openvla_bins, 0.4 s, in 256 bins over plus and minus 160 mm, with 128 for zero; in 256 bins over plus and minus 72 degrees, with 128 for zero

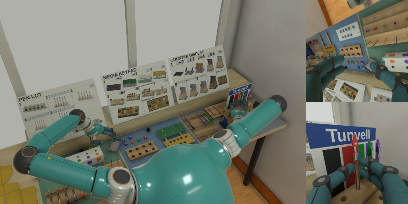R 519 1 1713, 22 -64 74, 97 15 -17, 6, tips 0 -13 145, 12 11 147, -12 11 146. L -224 188 1395, 44 53 73, -88 41 24, 50, tips 0 34 145, 12 -33 147, -12 -32 146. Base. Camera 1259, 0 -78 -63

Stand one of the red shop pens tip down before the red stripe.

129 127 132 128 128 128 0 128 128 128 128 128 128 128 128 128 128 128 128 128 128 128 101 128 128 128 128 128 128 128 128 128 128 128 128
